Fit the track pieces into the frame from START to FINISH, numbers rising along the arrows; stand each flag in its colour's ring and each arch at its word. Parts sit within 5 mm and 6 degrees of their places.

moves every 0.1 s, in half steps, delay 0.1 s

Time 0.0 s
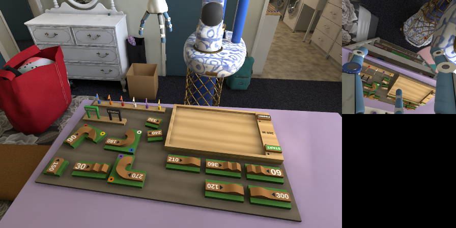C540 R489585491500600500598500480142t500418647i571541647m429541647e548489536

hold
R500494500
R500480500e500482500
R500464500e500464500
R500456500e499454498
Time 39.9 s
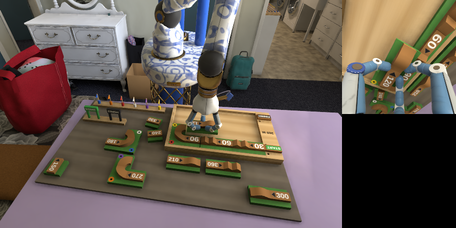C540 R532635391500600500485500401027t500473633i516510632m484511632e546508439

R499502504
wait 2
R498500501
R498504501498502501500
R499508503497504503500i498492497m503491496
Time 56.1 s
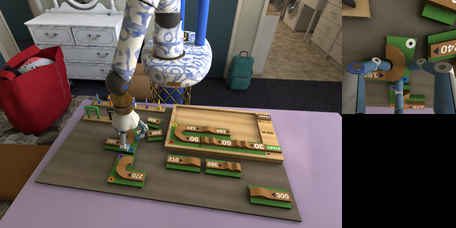C540 R466646382501600500581500442040t500472633i524514633m476514633e494514416

R500504500t500512500i490494500m510494500
R500502500t500500499i499499499m501499499
Rt500501497i496497496m504497496
Rt500505494i492494492m508494492
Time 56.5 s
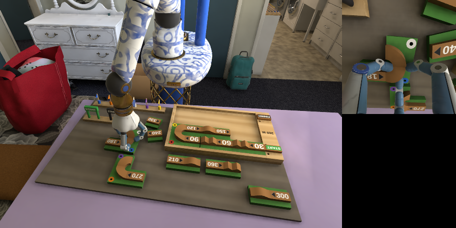C540 R466647382500600500581500442030t500477633i519512633m480512633e494515415

Rt500508495i491493493m510494493
Ri492494495m508494494
Rt500509496i492493496m509493495
R500496500t500510496i493492496m507492496
R500486500
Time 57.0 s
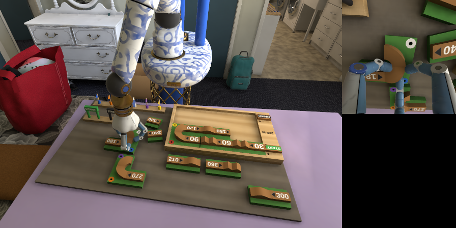C540 R466647382500600500581500442027t500476632i517512631m483512631e494515415

R503472501
R511450501
R521430501
R547428504t500510494i495491495m507491494
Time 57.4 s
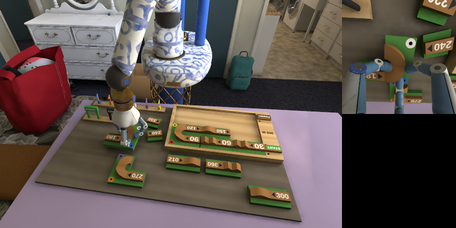C540 R468640382501600500581499442027t500476633i516512632m483511632e495511418

R571438504
R598462504e571472532
R617482504502498499500
R626494505
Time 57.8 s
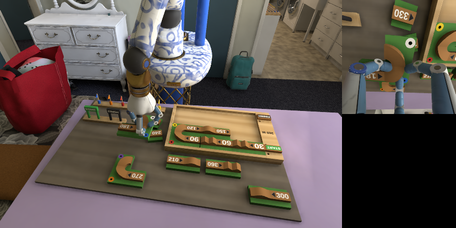C540 R484629383500600500581500442027t500476633i517511632m483511632e506502426

R628498507i495491495m506491494
R631500508
R631500508500498500500e574502527
R630498506e572506529
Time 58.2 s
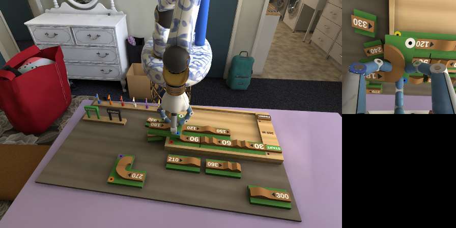C540 R511629385500600500582500442027t500476633i517511632m483511632e521501432

R630498506i496491496m505491495e568510528
R628500507e564512528
R628500507499498498500e564516528
R629498509
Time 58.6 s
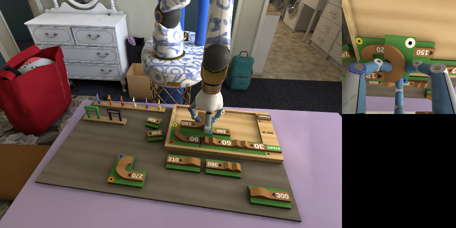C540 R537629387499600500582500443027t500475633i517511632m483511632e536502438

R629498509
R628502507500498500500
R624508506t500511493i497491496m504491495
R607520507499498498500
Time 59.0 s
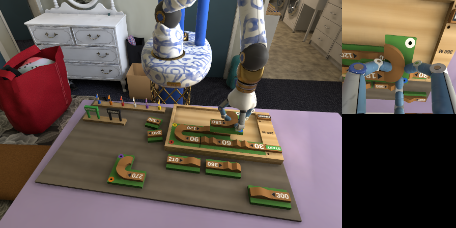C540 R564629389499600500583501444027t500475633i517511632m483511632e549507444

R588532505e546544504
R562532503
R537524503
R515512499
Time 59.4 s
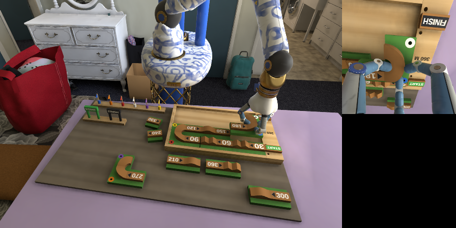C540 R581635391499600500583501444027t500475633i517511632m483510632e558516445

hold
hold
Ri498491496m503491496
R498500501
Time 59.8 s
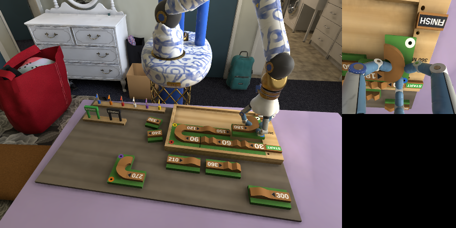C540 R582636390500600500583500445027t500475633i517511632m483510632e559517445

R498504501501498502500
R498506501
R498508501
R498510501
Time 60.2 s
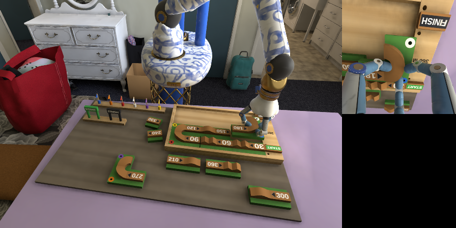C540 R582637391499600500584501445027t500475633i517511631m483510632e559518445

R500512500
R500512500
R500510500
R498510501
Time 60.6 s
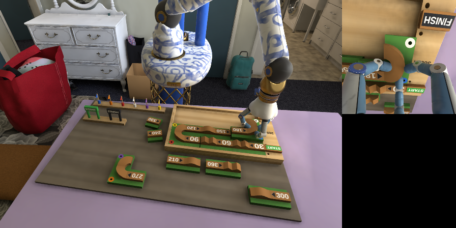C540 R582640391499600500584501445027t500475633i517511631m483510632e560520444

R500510500
R501510497
R503510497
R501508497
